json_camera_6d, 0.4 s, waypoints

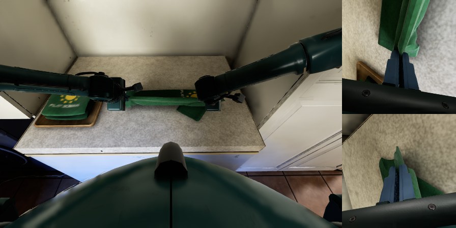R 188 -63 589, 42 2 91, -1 100 -2, 4. L -190 -66 593, -1 1 100, 0 100 -1, 4. Base. Head 0 52. Camera 1372, 0 -62 -79
{"right": {"position": [0.188, -0.063, 0.589], "rotation": [0.908, -0.005, -0.418, -0.006, 1.000, -0.024], "gripper": 0.004}, "left": {"position": [-0.190, -0.066, 0.593], "rotation": [1.000, 0.004, 0.011, -0.004, 1.000, -0.012], "gripper": 0.004}, "base": [0.000, 0.000, 0.000], "head": [0.000, 0.906]}

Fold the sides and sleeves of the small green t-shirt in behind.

{"right": {"position": [0.189, -0.036, 0.590], "rotation": [0.908, 0.011, -0.418, -0.006, 1.000, 0.014], "gripper": 0.001}, "left": {"position": [-0.190, -0.039, 0.594], "rotation": [1.000, 0.004, 0.012, -0.004, 1.000, 0.027], "gripper": 0.000}, "base": [0.000, 0.000, 0.000], "head": [0.000, 0.906]}
